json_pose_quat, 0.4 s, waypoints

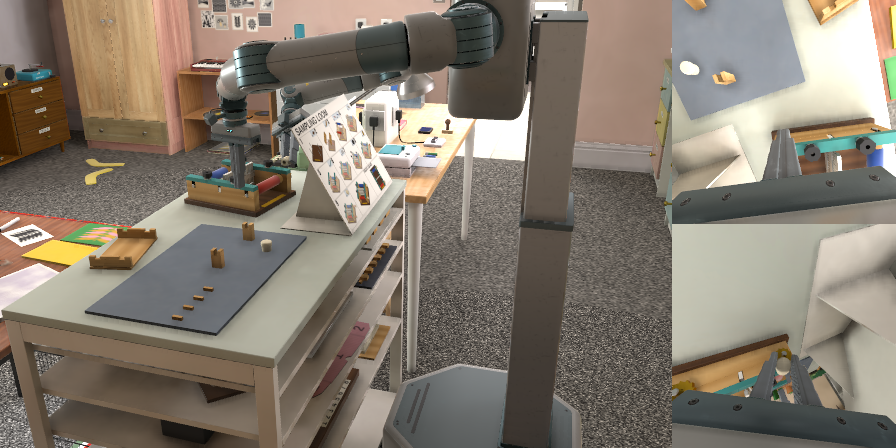R 652 -191 87, -22 76 -61, -85 16 50, 24. L 688 83 105, 0 0 -100, 98 -19 0, 0. Base. Camera -112 1664 698, 29 -88 -38, -95 -31 -2
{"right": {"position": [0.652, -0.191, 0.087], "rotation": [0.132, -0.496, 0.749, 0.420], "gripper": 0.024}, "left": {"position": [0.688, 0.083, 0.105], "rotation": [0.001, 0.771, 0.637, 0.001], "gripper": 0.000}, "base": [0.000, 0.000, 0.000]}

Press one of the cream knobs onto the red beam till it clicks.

{"right": {"position": [0.635, -0.185, 0.057], "rotation": [0.130, -0.491, 0.752, 0.421], "gripper": 0.001}, "left": {"position": [0.687, 0.075, 0.064]}}
